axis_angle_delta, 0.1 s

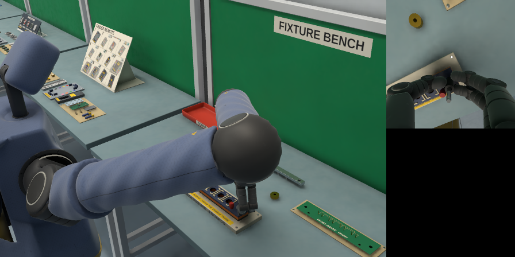R 580 -319 58, 0 0 -100, -39 -92 0, 9, tips 0 -20 159, 15 9 159, -15 16 160. Base. Camera -38 -1177 927, 41 77 -49, 87 -50 -5

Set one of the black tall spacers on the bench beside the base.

position: 0.0 0.0 0.2; gripper: 0.5; thumb: 0.0 0.3 -0.1; index: 0.0 -0.1 -0.1; middle: 0.0 -0.2 -0.1
base: 0.0 0.0 0.0
